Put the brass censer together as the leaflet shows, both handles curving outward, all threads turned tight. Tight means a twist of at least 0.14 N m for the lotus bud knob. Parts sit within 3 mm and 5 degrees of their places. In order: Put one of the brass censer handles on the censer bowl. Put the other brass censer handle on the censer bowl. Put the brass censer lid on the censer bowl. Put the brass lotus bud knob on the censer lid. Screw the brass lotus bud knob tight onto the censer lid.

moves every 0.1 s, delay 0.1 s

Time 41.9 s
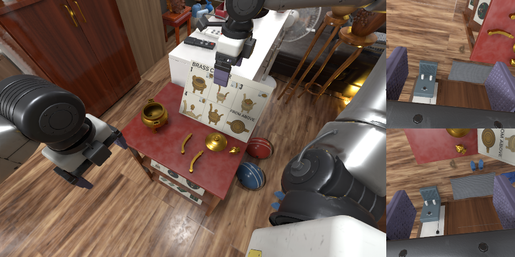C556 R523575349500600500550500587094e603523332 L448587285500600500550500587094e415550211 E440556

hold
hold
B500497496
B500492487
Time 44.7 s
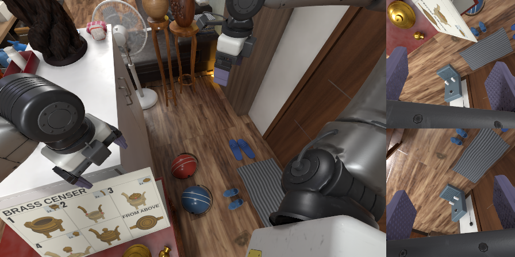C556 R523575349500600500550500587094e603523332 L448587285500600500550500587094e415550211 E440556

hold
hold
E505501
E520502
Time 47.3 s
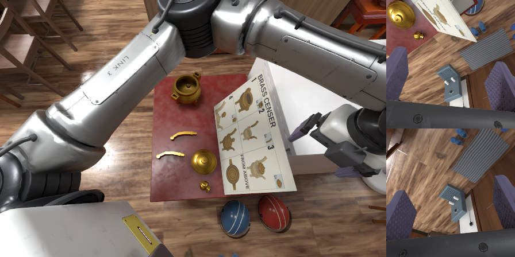C568 R606571182500600500572500431094e570519109 L562583271500600500573500431094e498547320 E544568

L476528513490478495500
L470533515488474494500
L466538518486471493500
L464539520486470493491
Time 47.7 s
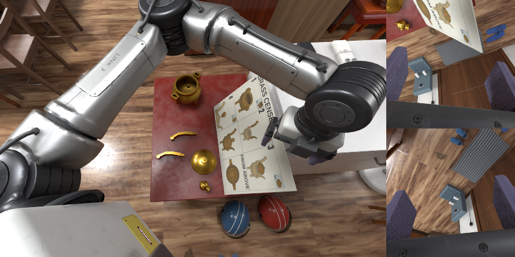C568 R606571182500600500572500431094e570519109 L552595276510599487590485459094e487556332 E544568

L462541521486470494500
L462541521486471494484
L462541522486471493500
L462541522486471493490e426532511
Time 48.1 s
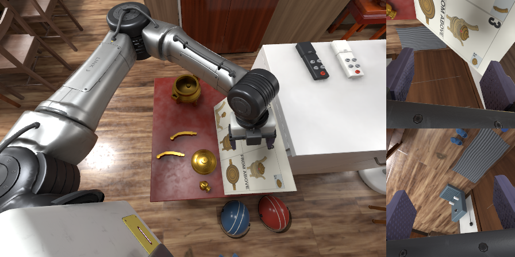C568 R606571182500600500572500431094e570519109 L537612285528593475596472504078e462572344 E544568

L462541523486471493500
L462540523486471494492
L462541523486470494500
L463540523486470493492
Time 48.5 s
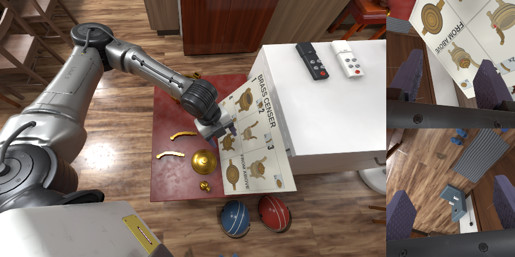C568 R606571182500600500572500431094e570519109 L521629294548584473582469549063e431585346 E544568

L464540523486470493500
L466537522487472493493
L474528516490478495500e455516478
L483518511493484497500e467523477
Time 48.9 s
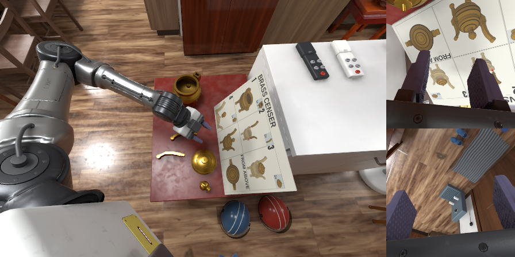C568 R606571182500600500572500431094e570519109 L507645303565574481552475582048e403592338 E544568

L489514508494488497500e473527476
L490514508495489497500e475528474
L488514508495489498493e476528472
L488514508494488498500e477528469
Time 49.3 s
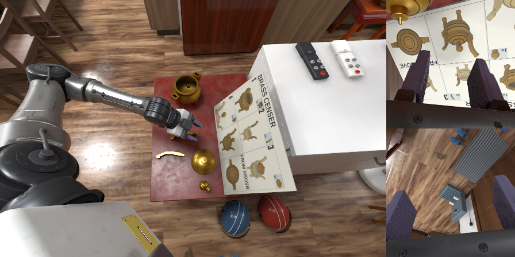C568 R606571182500600500572500431094e570519109 L502650307571570487535481592043e391602329 E544568

L488515508494486497500e477530464
L487516509494485496500e478530461
L487516509493485497500e480529459
L485519511492483496500e482531453
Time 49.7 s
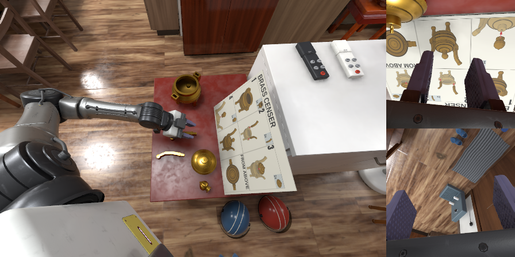C568 R606571182500600500572500431094e570519109 L496656310575566495516489598041e381614315 E544568

L482524514491479495500e482533443
L480530514492482496500e487529446
L483530512496490498500e494520461
L490522509e499512479
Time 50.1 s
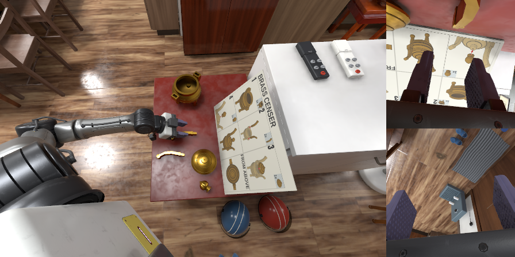C568 R606571182500600500572500431094e570519109 L489667316579562507492500600041e375626295 E544568

L496510504
hold
hold
L501501500500500500495
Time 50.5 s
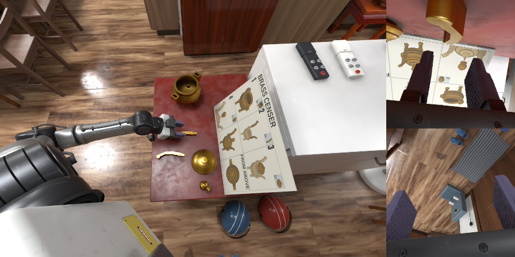C568 R606571182500600500572500431094e570519109 L487671317579561508490500600041e374628289 E544568

L505509501e507510493
L508517501500500501491e513519486
L510522499e517523482
L509520499499500500500e516520483
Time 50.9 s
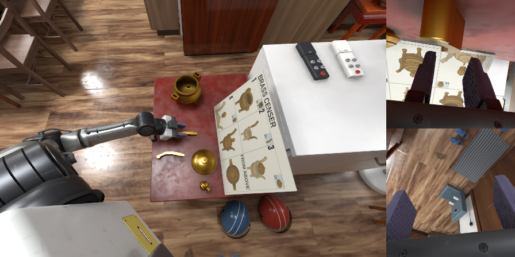C568 R606571182500600500572500431094e570519109 L489675317578562508490500600032e377632286 E544568

L505512500e510513489
hold
hold
L499500500500500500468
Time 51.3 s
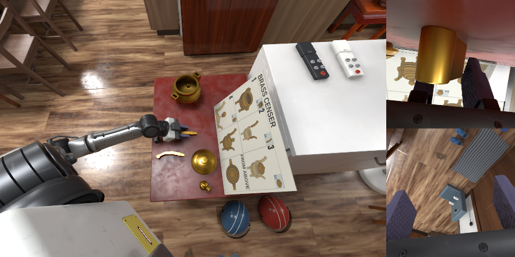C568 R606571182500600500572500431094e570519109 L491679317578562507491501600032e381638282 E544568

hold
hold
hold
hold
hold
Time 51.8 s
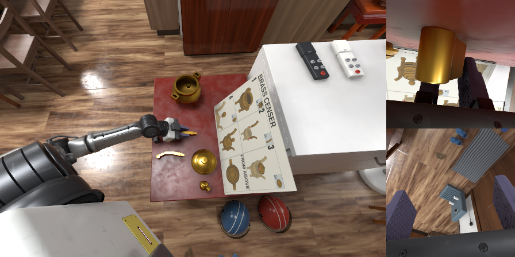C568 R606571182500600500572500431094e570519109 L491680317578562507491501600019e381638282 E544568

hold
hold
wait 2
L500489500500502505500e503502499
L499476501500504510500e507505501
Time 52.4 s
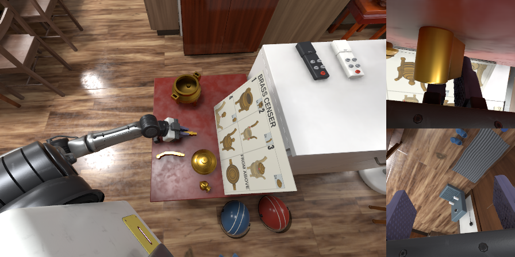C568 R606571182500600500572500431094e570519109 L491680317578562507491500600013e381638282 E544568

L499461506501507517500e514505513
L496452510502510524500e523503530
L494445516504512527500e529495547
L493443520505512527500
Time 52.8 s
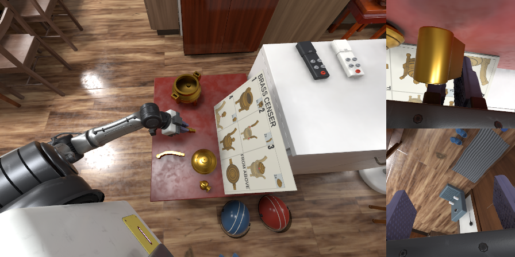C568 R606571182500600500572500431094e570519109 L490666319563578501500498600013e386639287 E544568

L493444524506512528500
L492448528507512529500
L491455531509513529500e533459563
L490463532511513529500e526450558
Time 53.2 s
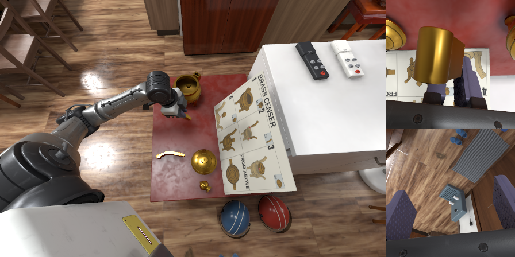C568 R606571182500600500572500431094e570519109 L487645328528596501519494598013e399631312 E544568

L490475533513513528500e521448549
L490486532514512527500e518454537
L492497528515512526500e516458529
L493503524516512524500e516457525
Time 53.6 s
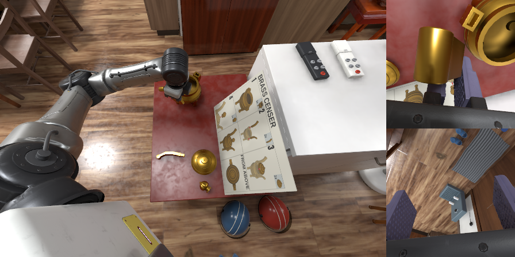C568 R606571182500600500572500431094e570519109 L483634341490598516540489591013e409611332 E544568

L494506520516512522500e517458522
L495508516516511521500e520462519
L497512509513508515500e517479511
L499514504508505509500e511496504
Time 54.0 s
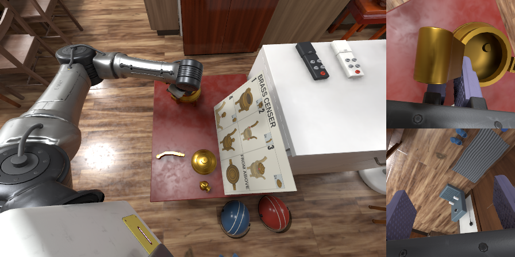C568 R606571182500600500572500431094e570519109 L480637350465584541559485580013e416594341 E544568

L499510500503502504500e505503500
hold
hold
L501500500
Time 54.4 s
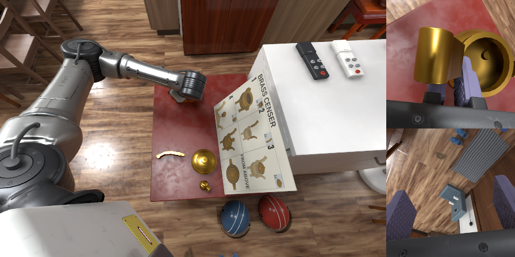C568 R606571182500600500572500431094e570519109 L480641351460578549563484576013e419593342 E544568

hold
L500502500501501500500
L500503500
L500505500
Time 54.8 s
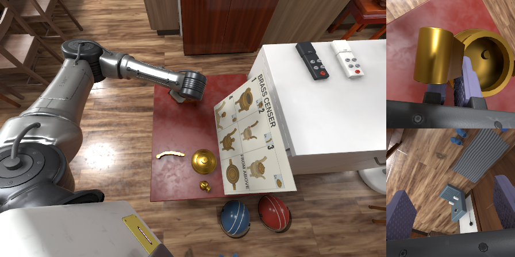C568 R606571182500600500572500431094e570519109 L480642351461578549563484576013e419594342 E544568

L500505500
L500505500
L500505500
L500505500
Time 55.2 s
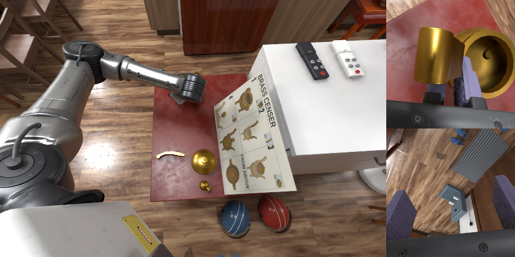C568 R606571182500600500572500431094e570519109 L480644351461577550564484575013e419595342 E544568

L500505500
L500505500
L500505500
L500505500
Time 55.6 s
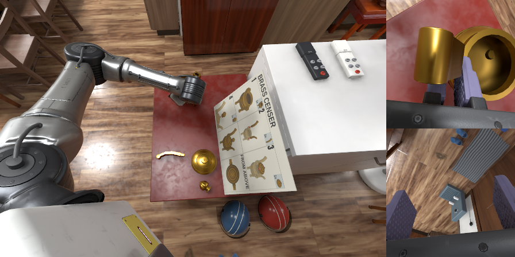C568 R606571182500600500572500431094e570519109 L480646351461577550564484575013e419596342 E544568

L500503500
hold
L500499500
hold
hold
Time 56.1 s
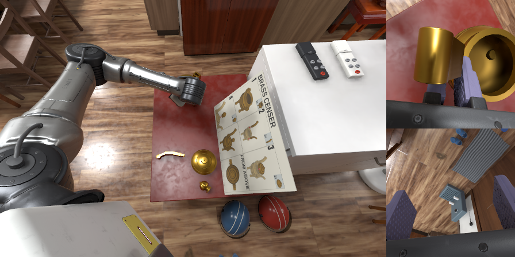C568 R606571182500600500572500431094e570519109 L480647350461577550564484575013e419596341 E544568

hold
hold
hold
L500500500500500500520
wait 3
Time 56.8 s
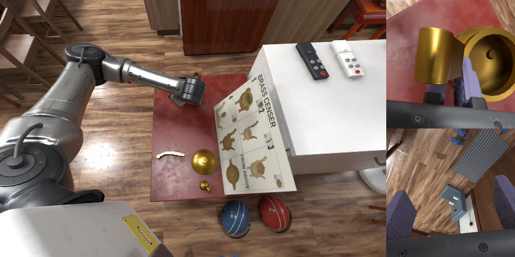C568 R606571182500600500572500431094e570519109 L480647350461577550564484575016e419596341 E544568

hold
hold
hold
hold
L505489494
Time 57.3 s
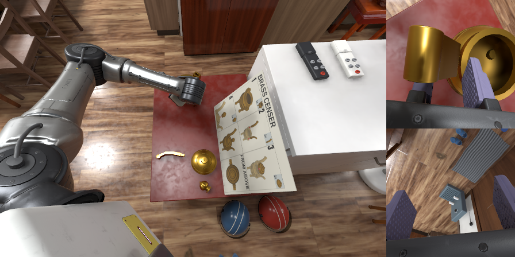C568 R606571182500600500572500431094e570519109 L480647350461577550564484575033e419596341 E544568

L510479487499500499500e513486506
L512475482495497495500e509482507
L509479481490494489500e497486504
L501489476484492483500
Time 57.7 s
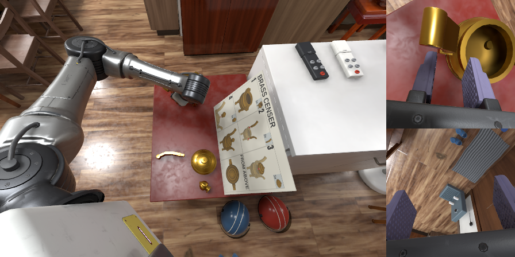C568 R606571182500600500572500431094e570519109 L483640345463581545561484578033e422592343 E544568

L494498471481491478503
L488508464481490475500
L486513459483490475504e449501484
L487513463487492480500e456512480
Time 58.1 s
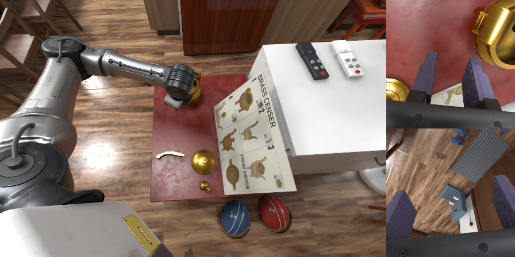C568 R606571182500600500572500431094e570519109 L481639332488597520546488588033e409590341 E544568

L491511473491494485500e465524477
L493511479493495488500e471528476
L493511480494496489500e473526475
L492510480494496489500e474521475
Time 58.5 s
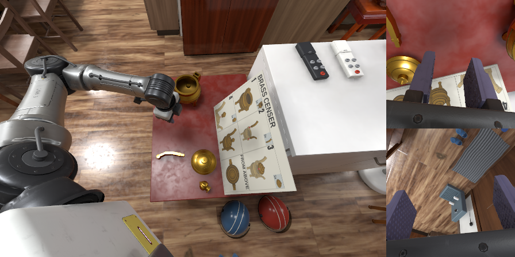C568 R606571182500600500572500431094e570519109 L477644321508599507536491593037e394598332 E544568

L492512479494496488500e472518472
L493514477494495487500e470516470
L492516475494495486500e469513467
L492516475494495485503e468508466
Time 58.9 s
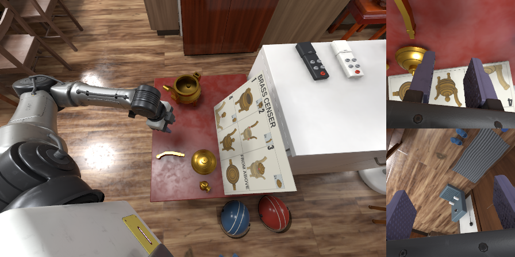C568 R606571182500600500572500431094e570519109 L474649312525597499529493596037e383606321 E544568

L493519475494494483500e467503464
L494523474494493482500e468500463
L495526472493493480500e469503458
L499529473493492476500e472518439
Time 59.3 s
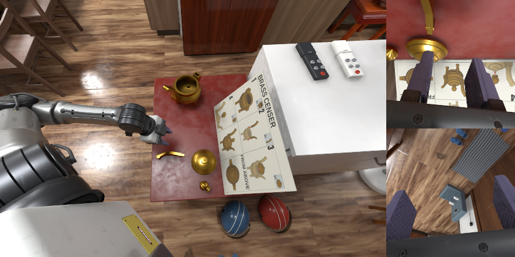C568 R606571182500600500572500431094e570519109 L472657302548587494519496598040e370608307 E544568

L502532477494491474500e478529424
L505529484495492477500e489528434
L506523493497494482500e497520457
L505512500499496490500
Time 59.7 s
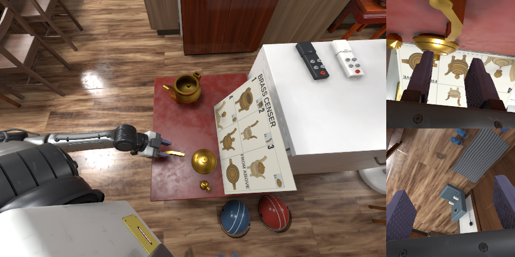C568 R606571182500600500572500431094e570519109 L473669293575566495507500600040e361617281 E544568

hold
hold
hold
L504508500500500500496
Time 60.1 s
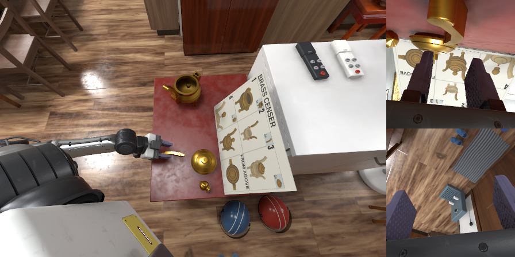C568 R606571182500600500572500431094e570519109 L473671293578562496505500600040e361620275 E544568

L507517500500500500492
L509522499
L508520499
L505512500
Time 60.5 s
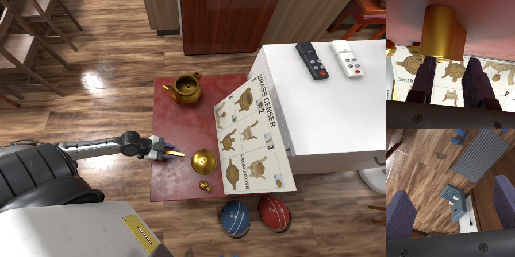C568 R606571182500600500572500431094e570519109 L476678293579562496505500600032e364624275 E544568

hold
hold
L499500500500500500468
hold
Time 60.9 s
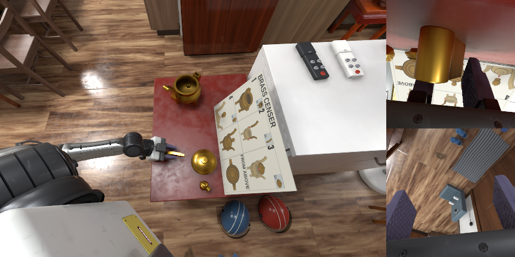C568 R606571182500600500572500431094e570519109 L477680293578562496505500600028e366626274 E544568

hold
hold
hold
hold
L500492499500506502500
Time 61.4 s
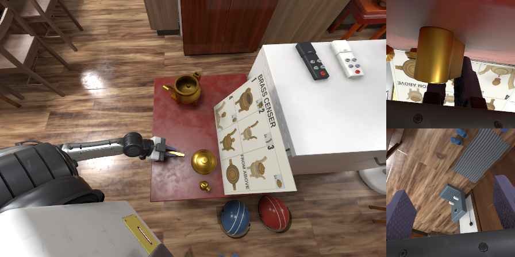C568 R606571182500600500572500431094e570519109 L477680293579562496505500600013e366626274 E544568

L501484499501513505500
L504477503503522508500
L506476505504528511500
L510474509506532512500
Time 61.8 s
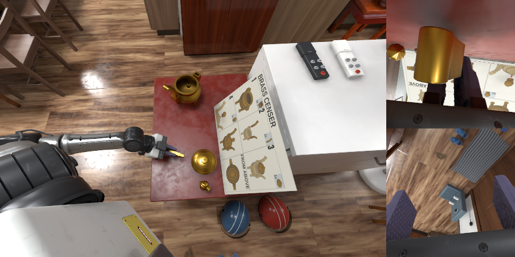C568 R606571182500600500572500431094e570519109 L477675293573567485521499598013e367622286 E544568

L513474512508533512500
L517473516509534511500
L520473519510533510500
L523472523511533509500
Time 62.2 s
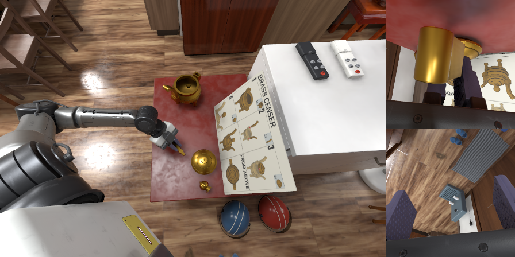C568 R606571182500600500572500431094e570519109 L482665297548580465563497578013e379618309 E544568

L524472527512533507500
L526473531513533505500
L526474533514533504500
L525474536515533503500
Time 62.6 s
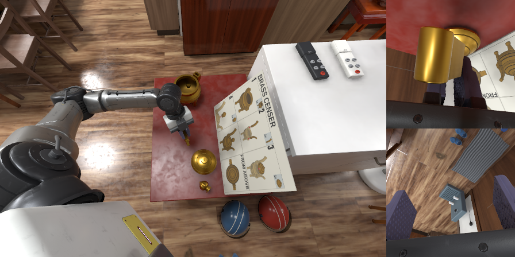C568 R606571182500600500572500431094e570519109 L492654308522590463591495541013e400621322 E544568

L523475539515533501500
L521478541514533499500
L519480542514533497500
L515482544514532495500
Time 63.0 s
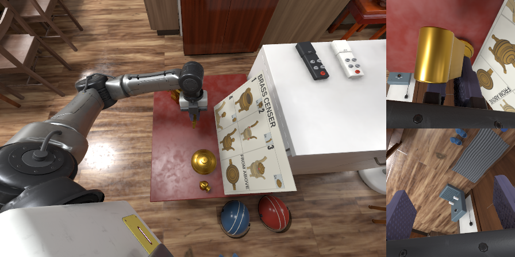C568 R606571182500600500572500431094e570519109 L501645323505597476600493493013e419616332 E544568

L513484546513532494500
L509486546512532492500
L506488546511532491500
L503491546511532489500
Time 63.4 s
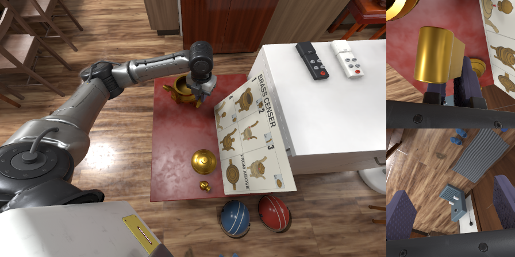C568 R606571182500600500572500431094e570519109 L507638342506599491585490448013e425609337 E544568

L500493546510533488500
L498495544508533487500
L495496542506532486500
L494498539504532485500
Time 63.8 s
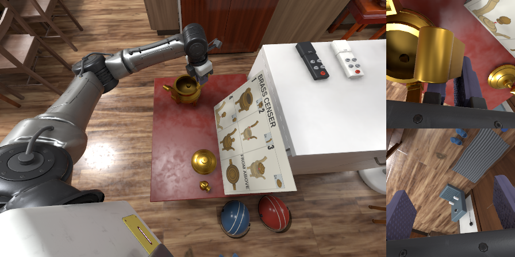C568 R606571182500600500572500431094e570519109 L507636360519598498550488414013e421604339 E544568

L492499536503532485500
L492501532501532485500
L492502529499532485500
L493503524498533486500
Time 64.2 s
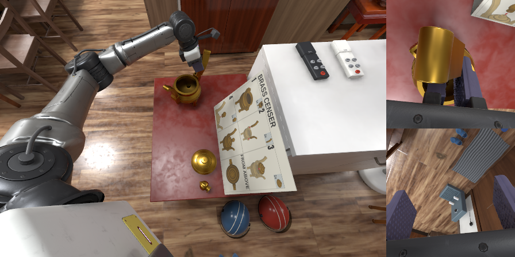C568 R606571182500600500572500431094e570519109 L505636375536592488504486401013e418602339 E544568

L494503519497533486500
L495503512495532487500
L497504507493529488500
L498508503495522492500
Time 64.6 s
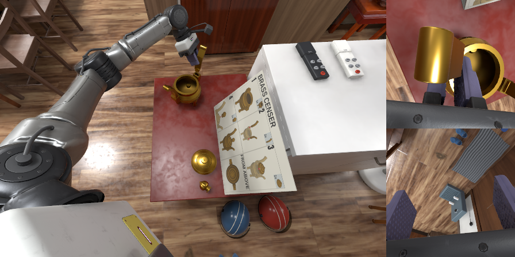C568 R606571182500600500572500431094e570519109 L502637383543583464456484411013e426602340 E544568

L499511501497514496500
L499508500
L500503500
hold
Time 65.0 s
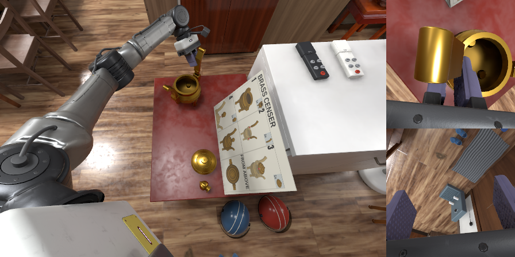C568 R606571182500600500572500431094e570519109 L501641383539577450437484424013e435602341 E544568

L500499501500500499500
hold
hold
L500499500
L500501500
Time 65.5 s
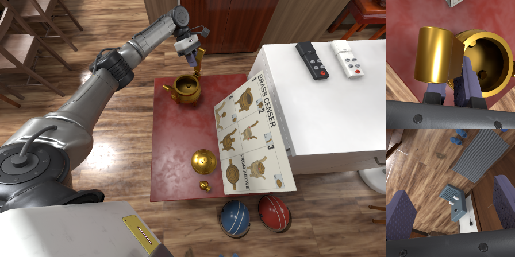C568 R606571182500600500572500431094e570519109 L501641383540577450436484424013e435602341 E544568

L500503501499500500500
L500505501
L500505501
L500505500
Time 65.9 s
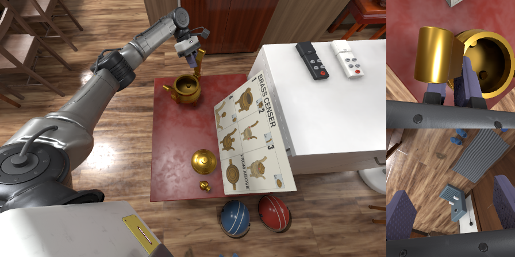C568 R606571182500600500572500431094e570519109 L501643384540577450436483425013e436603340 E544568

L500505500
L500505500
L500506500
L500506500
